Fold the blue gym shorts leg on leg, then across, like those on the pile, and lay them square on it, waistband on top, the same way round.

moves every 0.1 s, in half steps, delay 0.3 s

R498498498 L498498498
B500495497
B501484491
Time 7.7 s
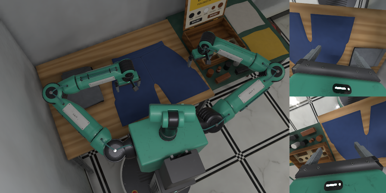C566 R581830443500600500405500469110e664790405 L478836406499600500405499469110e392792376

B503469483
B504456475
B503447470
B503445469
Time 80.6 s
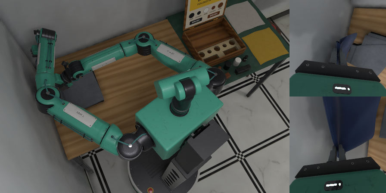C566 R372819391421550465546586521008e503782443 L354819434454587480579550536007e398761354

hold
hold
hold
hold
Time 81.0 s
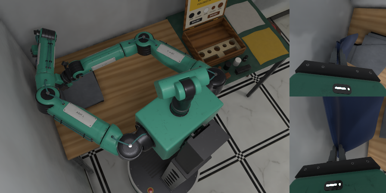C566 R372819391421551465546586521008e502782443 L354819434454587480579550536007e398761354

hold
hold
hold
hold
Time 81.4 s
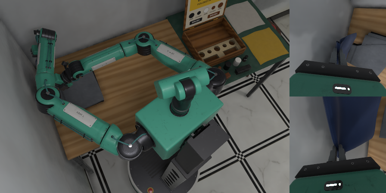C566 R372819391421551465546586521008e502782443 L354819434454587480579550536007e398761354

hold
hold
hold
hold
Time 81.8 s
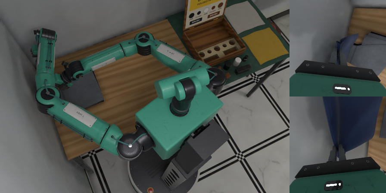C566 R372819391421551465546586521008e502782443 L354819434454587480579550536007e398761354

hold
hold
hold
hold
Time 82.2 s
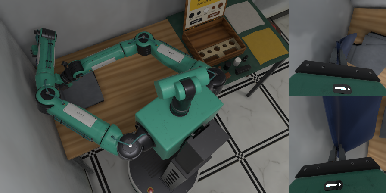C566 R372819391421551465546586521008e502782443 L354819434454587480579550536007e398761354

hold
hold
hold
hold
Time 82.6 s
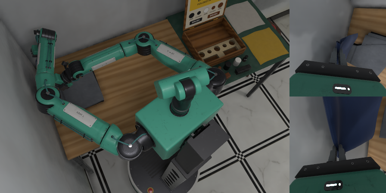C566 R372819391421551465546586521008e502782443 L354819434454587480579550536007e398761354

hold
hold
hold
hold
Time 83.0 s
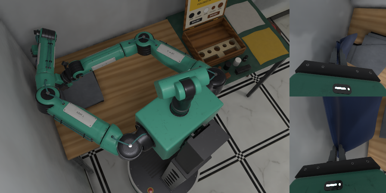C566 R372819391421551465546586521008e502782443 L354819434454587480579550536007e398761354

hold
hold
hold
hold
